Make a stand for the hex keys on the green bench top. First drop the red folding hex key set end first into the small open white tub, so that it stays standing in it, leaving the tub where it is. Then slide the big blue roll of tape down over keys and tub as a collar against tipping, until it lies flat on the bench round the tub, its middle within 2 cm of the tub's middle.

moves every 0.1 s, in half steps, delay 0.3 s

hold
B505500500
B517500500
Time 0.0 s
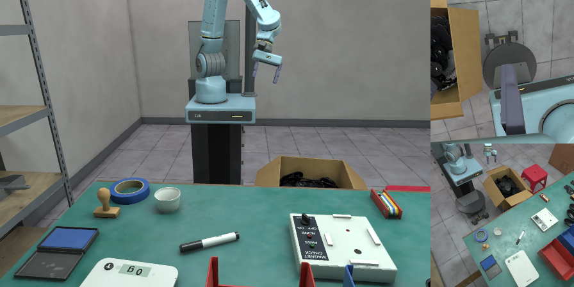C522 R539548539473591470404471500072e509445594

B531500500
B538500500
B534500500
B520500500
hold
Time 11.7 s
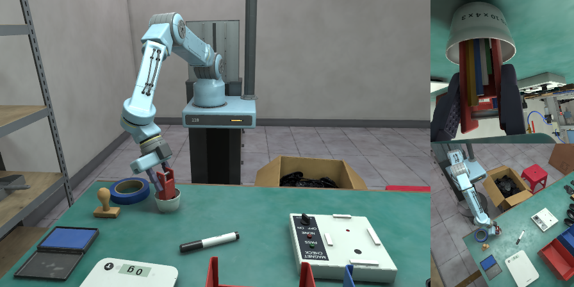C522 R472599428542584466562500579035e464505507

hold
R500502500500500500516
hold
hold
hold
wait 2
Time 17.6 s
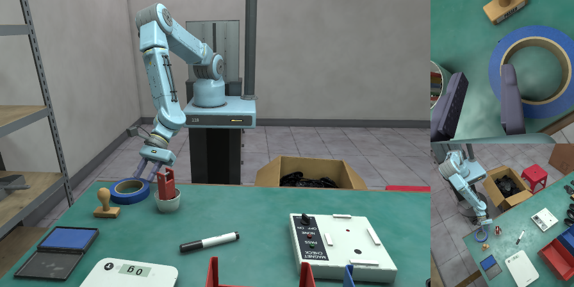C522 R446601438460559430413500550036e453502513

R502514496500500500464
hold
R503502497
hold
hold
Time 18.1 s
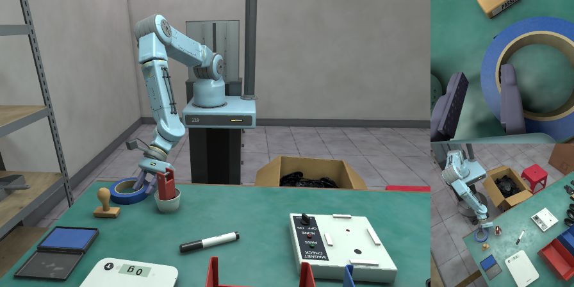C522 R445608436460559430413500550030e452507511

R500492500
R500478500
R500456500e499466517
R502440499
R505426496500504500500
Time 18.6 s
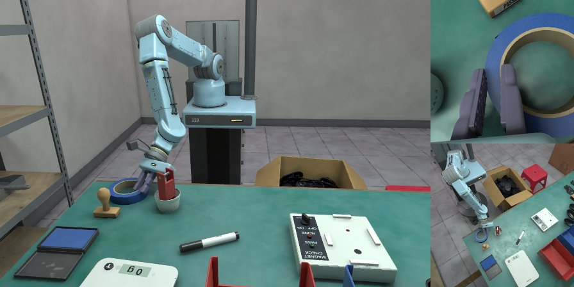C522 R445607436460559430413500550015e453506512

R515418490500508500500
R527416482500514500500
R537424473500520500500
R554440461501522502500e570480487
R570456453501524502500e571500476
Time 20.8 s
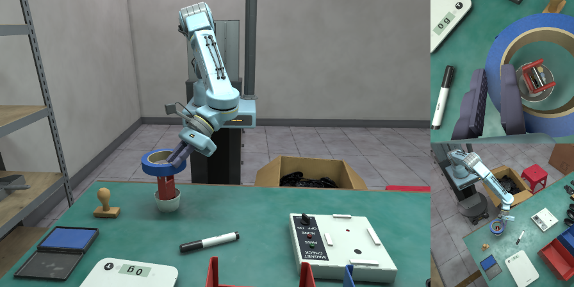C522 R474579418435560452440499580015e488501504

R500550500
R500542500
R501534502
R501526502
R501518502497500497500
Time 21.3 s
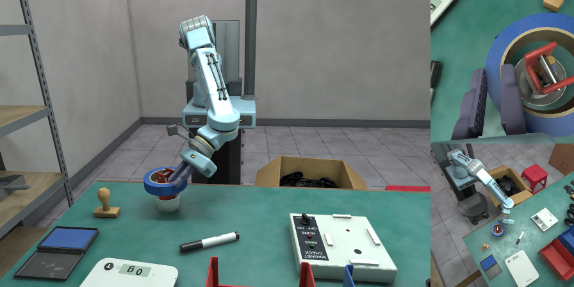C522 R474593417435559452441500581015e488511500

R500512500495500494500
R498508501489500491500
R500508503485500489500
R498506504481500487500
R497506503480500486500
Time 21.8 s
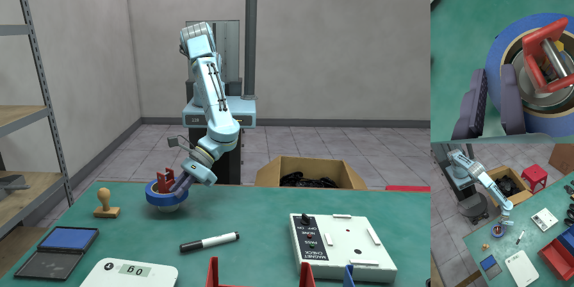C522 R474599417437560450441504581015e487513500

R497504503481500487500
R498504501485500489500
R500504503491500492500
R501502502493500495500
hold
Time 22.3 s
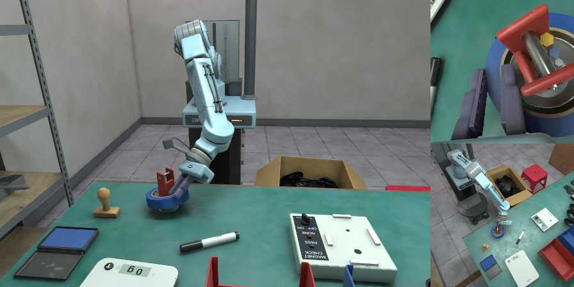C522 R474601418444557440442525578015e483512501

R500500500
hold
hold
R500500500500500500521
hold
hold
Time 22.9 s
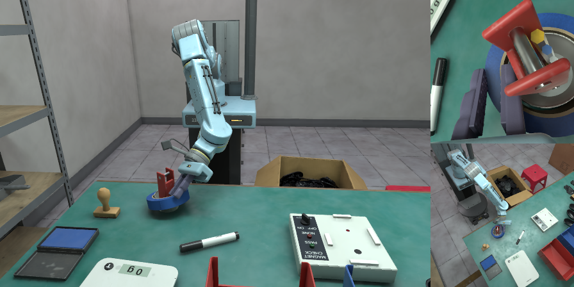C522 R474601418446557438443530577015e482511501

hold
hold
hold
hold
R503496500
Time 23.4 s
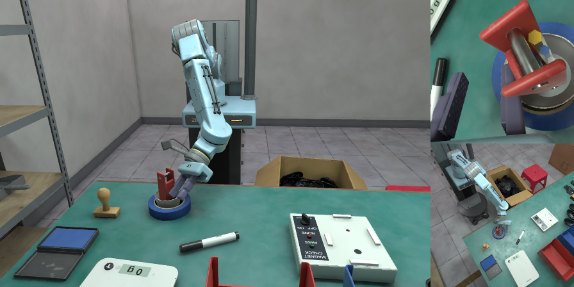C522 R474601418446557438443530577036e482511501

R508490501
R524474503503500503500
R540456510508500506536e526468509
R556438523515502511500e537454516
R564430532522502516500
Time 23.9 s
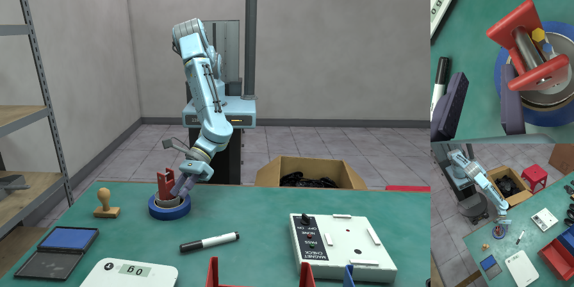C522 R476598418445557438443529577036e484509501

R566432533523500517500
R559438531523500517500
R539454524519500513500
R527470513512500508500
R511486506
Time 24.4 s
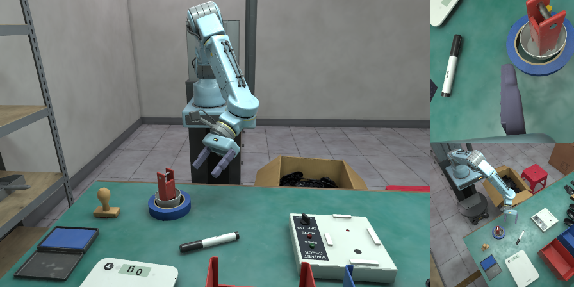C522 R492581426437559449441507580072e497497506

R504496502501502502500
hold
hold
hold
hold
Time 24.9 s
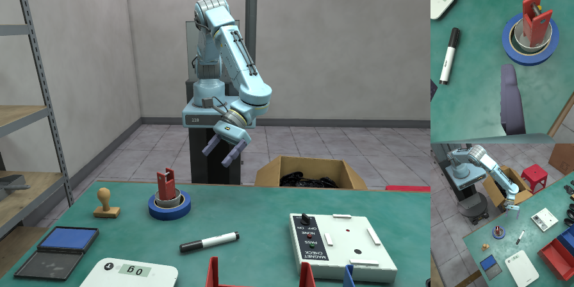C522 R495577428435559453441500581072e500495508

hold
hold
hold
hold
hold
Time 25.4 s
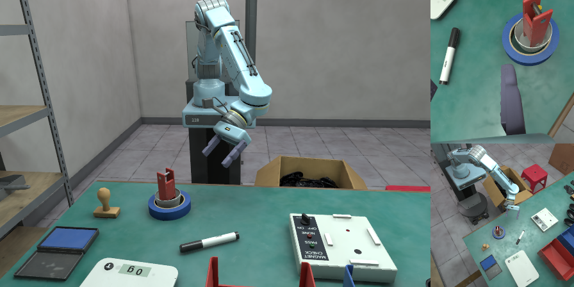C522 R495577428435559453441500581072e500495508

hold
hold
hold
hold
hold
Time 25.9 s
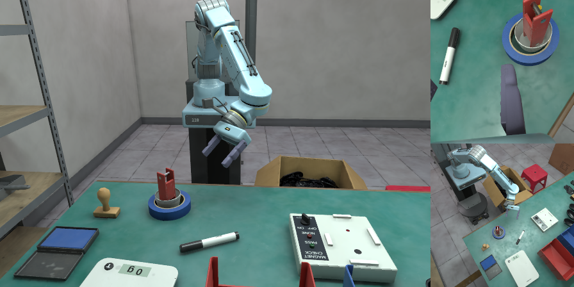C522 R495577428435559453441500581072e500495508

done
